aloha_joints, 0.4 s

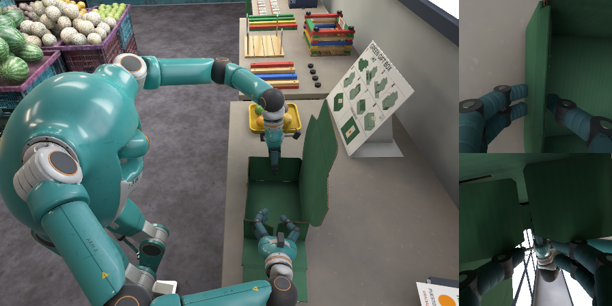R joints 65 55 -43 70 -30 69 3, 558 -117 91, -5 99 -15, -99 -3 14, 31, tips 0 -20 143, 12 26 146, -12 29 147. L joints 87 54 -56 95 -100 84 -32, 554 131 49, 8 -17 -98, 1 -98 17, 17, tips 0 19 145, 12 -15 145, -12 -15 145. Torso joints 404. Base. Camera 535 -711 790, -12 77 -63, 99 12 -4
[1.515, 0.947, -0.977, 1.651, -1.738, 1.466, -0.559, 0.13, 0.000, 0.019, 0.145, 0.012, -0.015, 0.145, -0.012, -0.015, 0.145, 1.137, 0.951, -0.749, 1.221, -0.525, 1.201, 0.050, 0.24, 0.000, -0.020, 0.143, 0.012, 0.026, 0.146, -0.012, 0.029, 0.147, 0.404, 0.000, 0.000, 0.000]

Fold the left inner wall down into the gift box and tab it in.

[1.514, 0.950, -0.975, 1.651, -1.736, 1.465, -0.562, 0.01, 0.000, -0.002, 0.136, 0.012, -0.002, 0.140, -0.012, -0.002, 0.140, 1.205, 0.981, -0.757, 1.378, -0.543, 1.071, 0.206, 0.45, 0.000, -0.038, 0.146, 0.012, 0.036, 0.147, -0.012, 0.036, 0.147, 0.404, 0.000, 0.000, 0.000]
